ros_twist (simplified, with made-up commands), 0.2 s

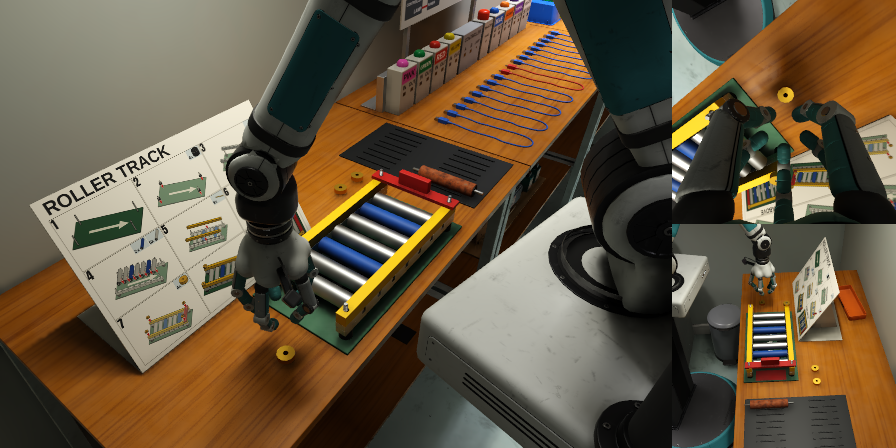R 399 242 98, 0 0 -100, 97 25 0, 42, tips 0 -29 146, 27 -9 146, 17 23 146, -17 23 147, -28 -9 146. Base. Camera -41 501 662, 60 -50 -63, -65 -76 -1

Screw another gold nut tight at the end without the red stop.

twist: {linear: {x: -0.059, y: 0.030, z: -0.140}, angular: {x: -0.02, y: -0.03, z: 1.10}}
gripper: {position: 0.042}
thumb: {thumb_x: 0.000, thumb_y: 0.000, thumb_z: 0.000}
index: {index_x: 0.000, index_y: 0.000, index_z: 0.000}
middle: {middle_x: 0.000, middle_y: 0.000, middle_z: 0.000}
ring: {ring_x: 0.000, ring_y: 0.000, ring_z: 0.000}
little: {little_x: 0.000, little_y: 0.000, little_z: 0.000}
cmd_vel: {linear: {x: 0.000, y: 0.000}, angular: {z: 0.00}}
